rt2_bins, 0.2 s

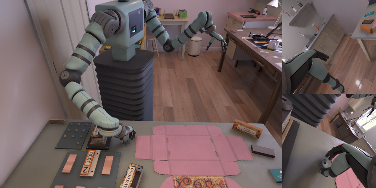R 218 -472 842, 0 0 -100, 34 94 0, 35, tips 13 15 104, 21 63 106, 5 63 105. L 525 183 1116, 0 0 -100, -100 0 0, 81, tips 13 10 103, 18 -89 104, 3 -90 105. Base. Camera 527 -976 1519, -34 75 -57, 92 40 -3

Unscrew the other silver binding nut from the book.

0 126 128 150 128 126 119 163 128 130 128 127 126 128 128 127 128 128 128 128 128 128 128 0 128 128 128 128 128 128 128 128 128 128 128 128
